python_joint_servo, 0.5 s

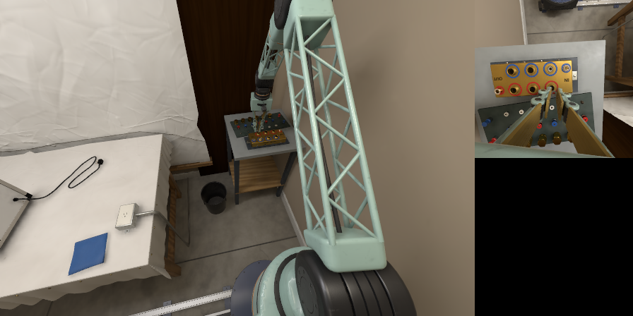R joints 8 56 87 1 36 3, 912 -125 98, 2 1 -100, 20 98 1, 14. Torso joints 254. Camera 55 194 859, 63 -13 -77, -20 -98 0
arm.servo_j([0.144, 0.985, 1.512, 0.014, 0.628, 0.048])
arm.gripper.move(0.014)
torso.move(0.254)

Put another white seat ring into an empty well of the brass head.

arm.servo_j([0.151, 0.996, 1.521, 0.002, 0.624, 0.051])
arm.gripper.move(0.011)
